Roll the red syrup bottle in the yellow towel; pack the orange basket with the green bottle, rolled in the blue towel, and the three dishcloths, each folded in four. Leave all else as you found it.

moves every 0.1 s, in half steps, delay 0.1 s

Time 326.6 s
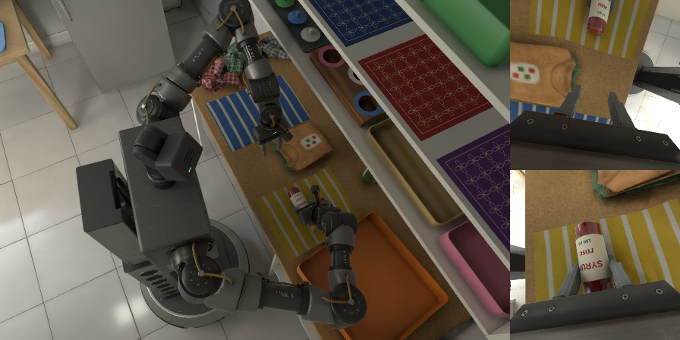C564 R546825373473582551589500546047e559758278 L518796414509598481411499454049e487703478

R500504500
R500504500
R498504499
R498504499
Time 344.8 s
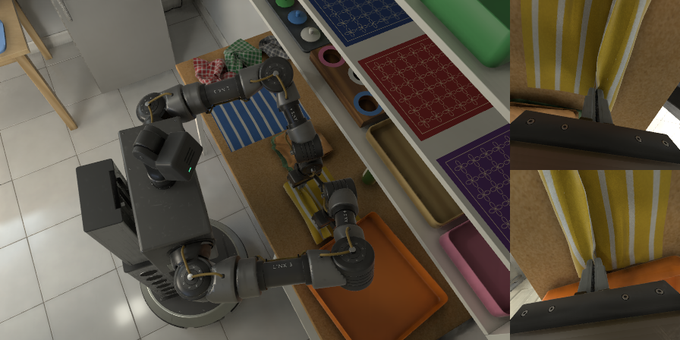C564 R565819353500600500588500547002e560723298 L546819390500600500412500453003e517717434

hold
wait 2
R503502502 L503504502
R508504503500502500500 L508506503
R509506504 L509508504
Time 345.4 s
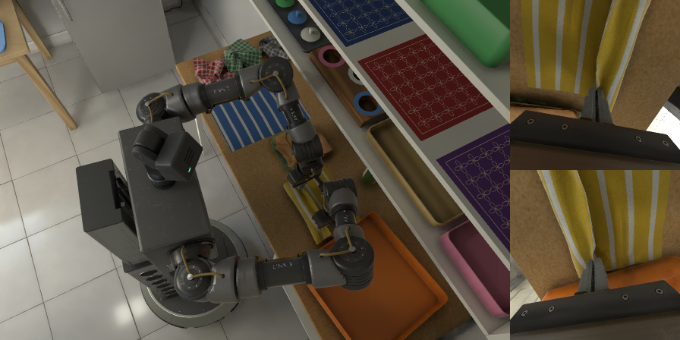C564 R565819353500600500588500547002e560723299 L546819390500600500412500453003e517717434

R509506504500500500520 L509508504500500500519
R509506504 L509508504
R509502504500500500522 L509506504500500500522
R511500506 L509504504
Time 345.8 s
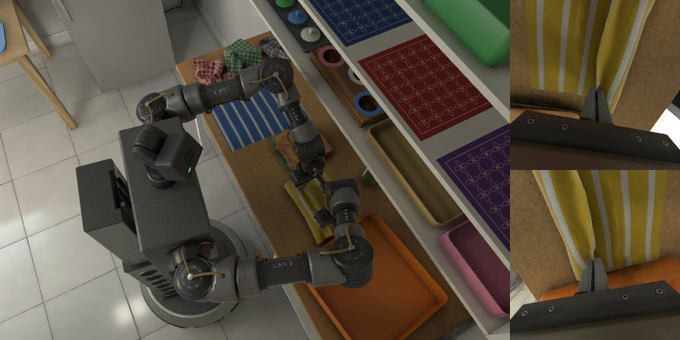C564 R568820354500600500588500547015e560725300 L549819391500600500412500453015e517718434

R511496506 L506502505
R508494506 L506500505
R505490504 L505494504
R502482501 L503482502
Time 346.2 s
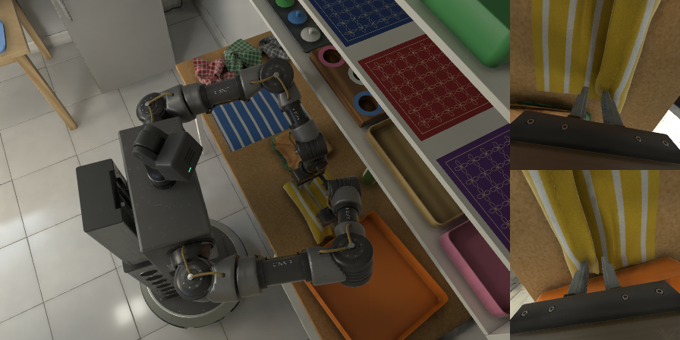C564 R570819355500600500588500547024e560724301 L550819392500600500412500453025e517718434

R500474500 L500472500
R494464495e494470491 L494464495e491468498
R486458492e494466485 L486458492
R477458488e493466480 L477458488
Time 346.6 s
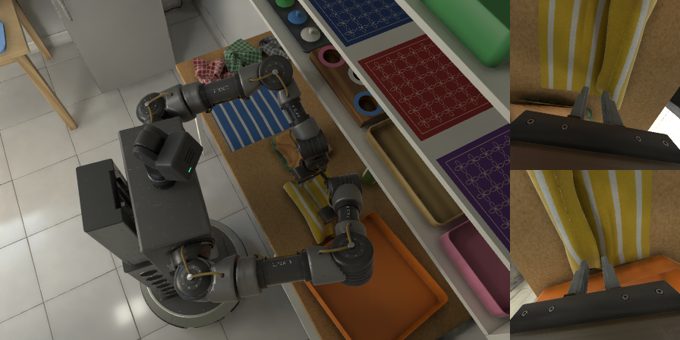C564 R569814355500600500588500547024e559719299 L550814392500600500412500453025e516713434

R471460486 L471460486
R469466484 L469466484
R472474487 L472474487
R483486490 L483486492
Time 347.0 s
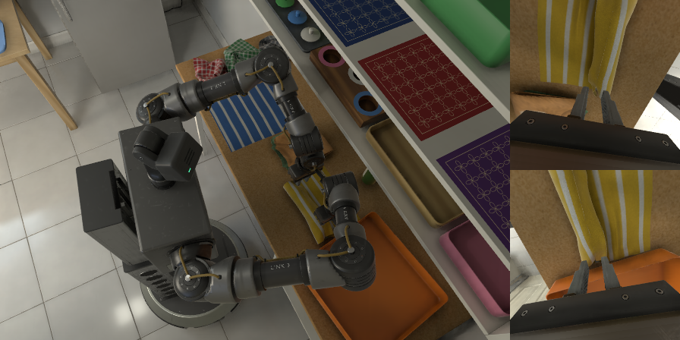C564 R564807353500600500588500547024e558715296 L545807389500600500412500453025e514708435

hold
L500500500
hold
hold
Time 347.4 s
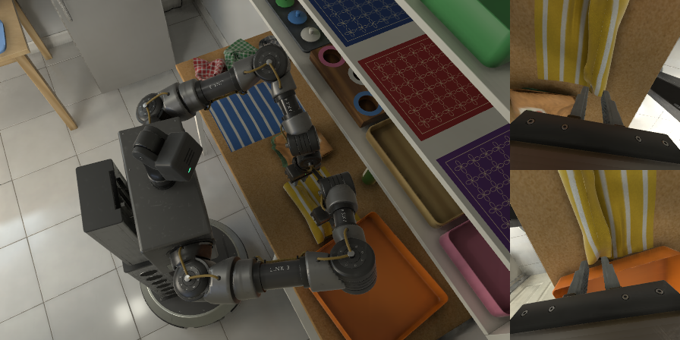C564 R562805351500600500588500547024e557714295 L543805388500600500412500453025e513707435

R491500506503500502500 L494496501498500499503
R480500510508500503500 L490490503498500499510
R470502517511498506500 L485484506497500498500
R463504520514498508503 L483482510497500498509
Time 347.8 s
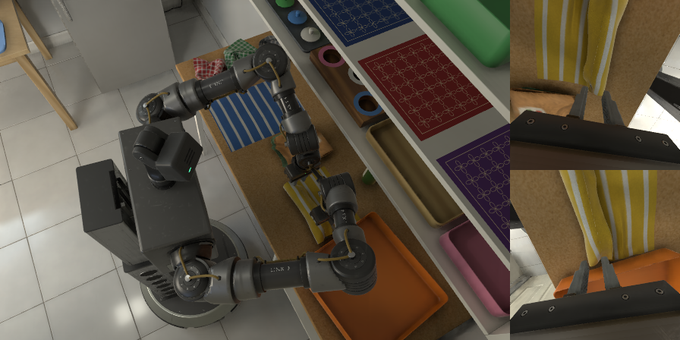C564 R560805352499600502588500547024e558714294 L542804388500600499412500453034e513706436

R456506525517498510500 L481482518495498496500
R455508526519498512504 L480482523494498498509
R456510529520498510500 L478484529494498498500
R460510530520498510500 L480486533494500498508
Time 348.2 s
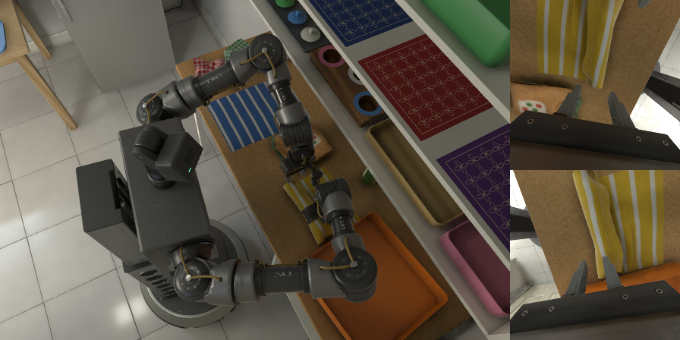C564 R551806358491599515588501548028e559720289 L538800392503600495412500452052e509704446

R463512530522496511500 L481490536495500496500e475488546
R468514529520496513500 L482492537495498496512
R474516528519498512500 L483496540492498497500
R478516529519498512500e505532484 L483498542491498496518
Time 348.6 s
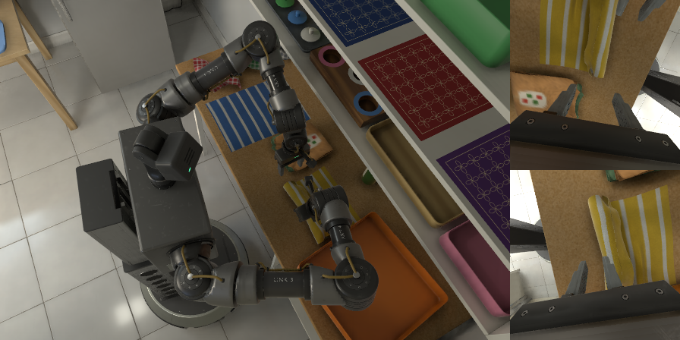C564 R544809364483595528586500550028e560727285 L534798399505600492413501451072e503702456

R481518528517498510500 L485502549488496493500
R484520528516498509500 L489504554486496492517
R486522525512498507500 L492508557486496492500
R490522520511498506500 L495508554486498492507
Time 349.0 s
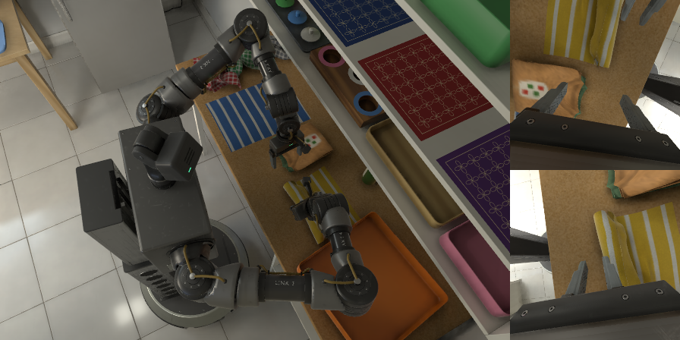C564 R541812368477590537586501551028e561732284 L532799408509598485414501450103e497705467

R492518514509500504500 L498508543488498493500
R496514509508500503500 L496508532491498496500
L498504516
R499504502502500501500
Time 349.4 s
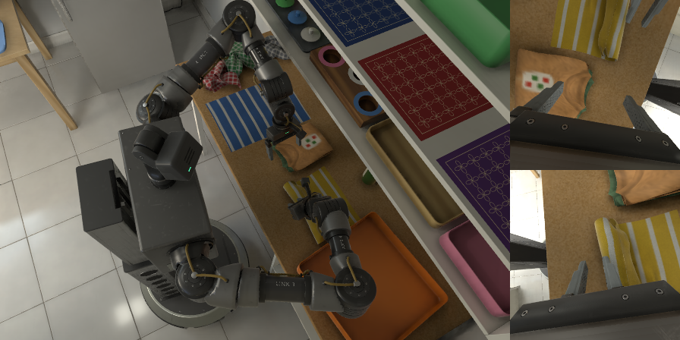C564 R539816372474587542585500552028e561738283 L531800417514596477414500448110e489710480

R498500499
hold
hold
R502504501
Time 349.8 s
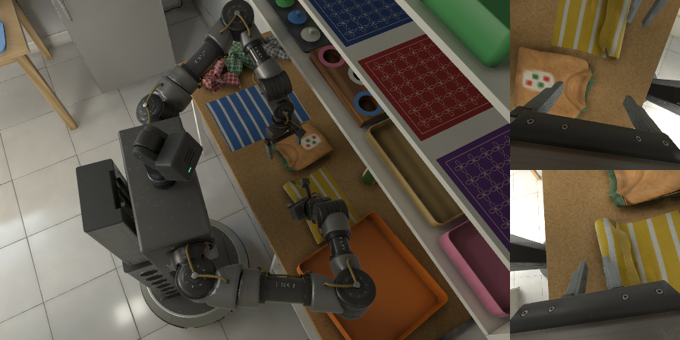C564 R539816372474586543585500552028e561738283 L531800417514596476414500448110e488710481

R504506501
R510504503
R515498506
R517496510
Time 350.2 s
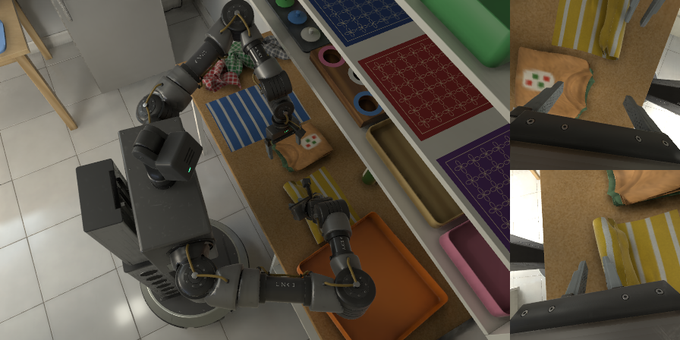C564 R541817373474586543585500552028e561739283 L531800417514596476414500448110e488710481

R516496512
R516498512
R519498512
R519498512 L500500500
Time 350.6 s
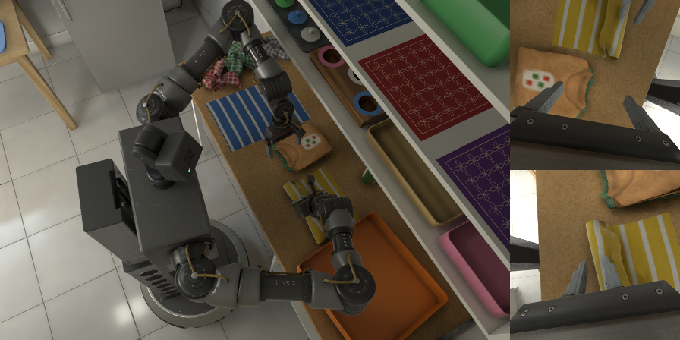C564 R544817375474587543585500552028e561738285 L531800418514596476414500448110e488710481

R517500510
R511500506
hold
hold
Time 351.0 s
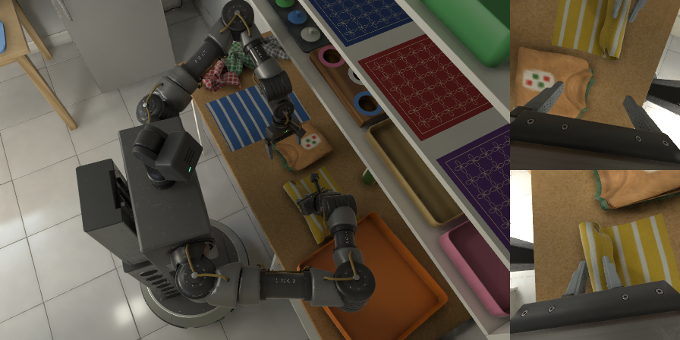C564 R547817376474587543585500552028e562738287 L531800418514596476414500448110e488710481

hold
R500504500
R502510501
R502514501
R502510501
R500508500
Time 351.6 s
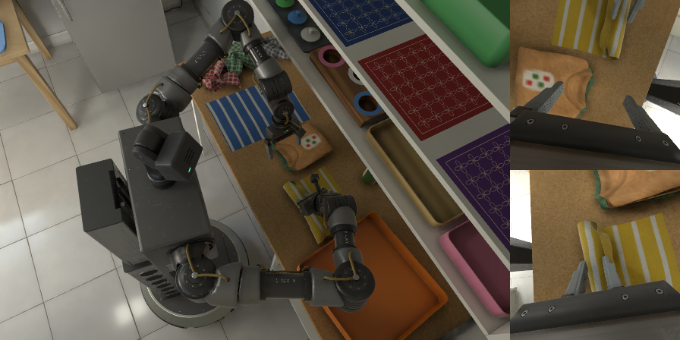C564 R547818377474586543585500552029e562739287 L531800418514596476414500448110e488710481

hold
R498506499
hold
hold
hold
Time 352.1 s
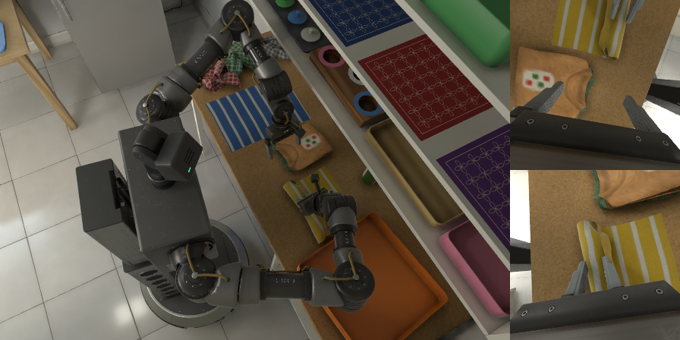C564 R548818377474586543585499552029e562739287 L531800418514596476414500448110e488710481

R500504500497498500500
R508502503
R514502508
R517502510
R519500512
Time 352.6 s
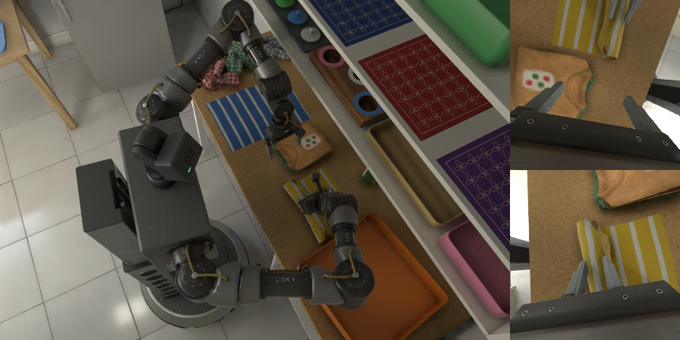C564 R549818378474587542585500553029e562739289 L531800418514596476414500448110e488710481

R519502512
R519504512
R522506511
R522506511
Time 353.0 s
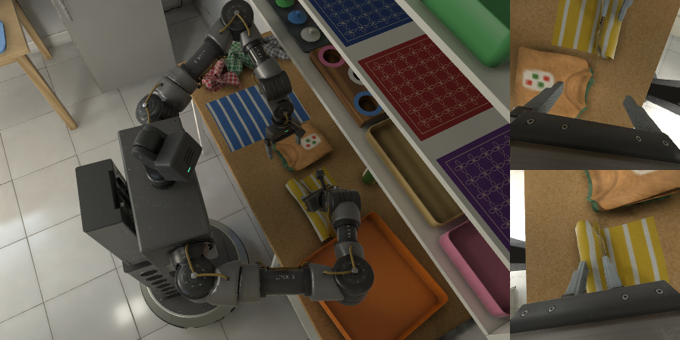C564 R553817380473587542585500553029e562739292 L531800417515596476414500448110e488710481

R520508510
R520508510
R520506510
R520506510
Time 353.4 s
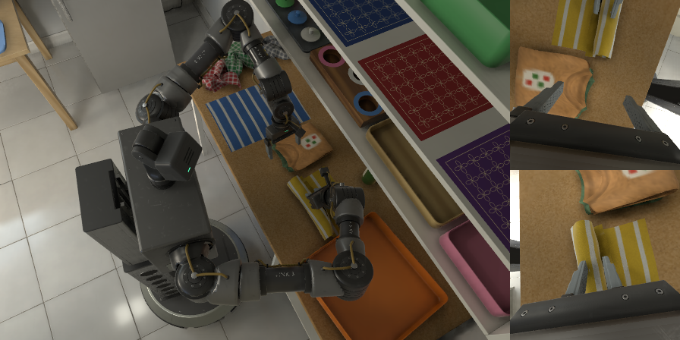C564 R556817382473587542585500553028e562739294 L531800418515596476414500448110e488710481

R520506510
R520506510
R520506510
R517506508
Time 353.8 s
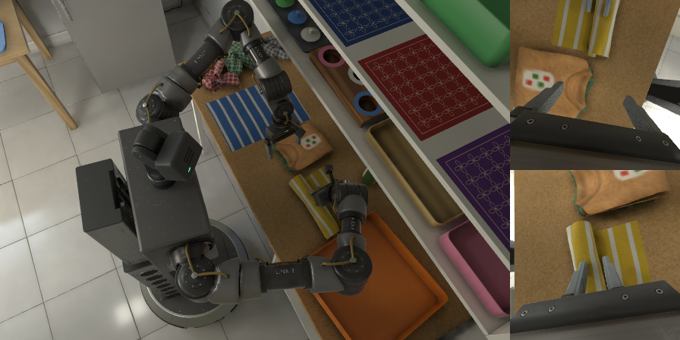C564 R560817385473587542585501553028e561738298 L531800418515596476414500448110e488710481

hold
hold
R498504499498500499503
R498504499498500499503
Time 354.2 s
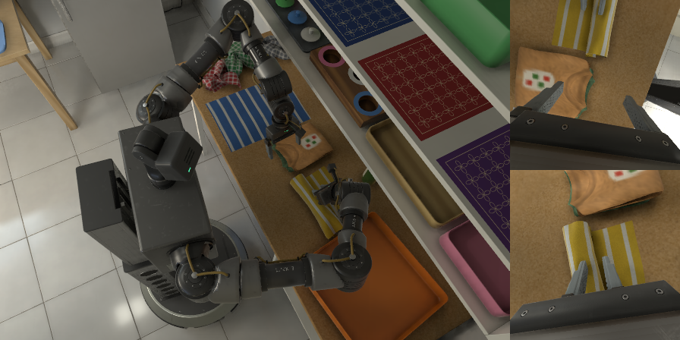C564 R562817386473587542585500553028e561738299 L531800418514596476414500448110e488710481

R500504500500500500503
hold
hold
hold
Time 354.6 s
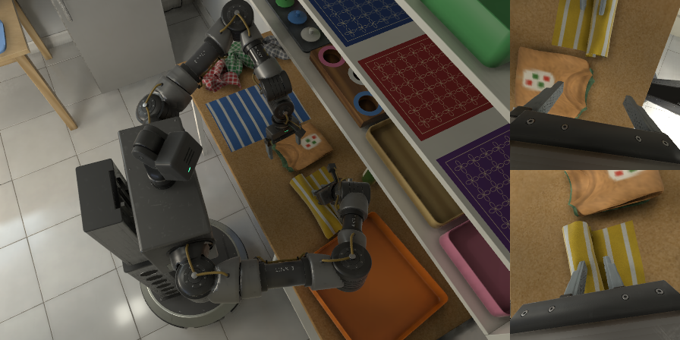C564 R562817386473587542585501553031e561738299 L531800418514596476414500448110e488710481

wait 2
R498498499
R498490499501500498500
R497486498
R492486497
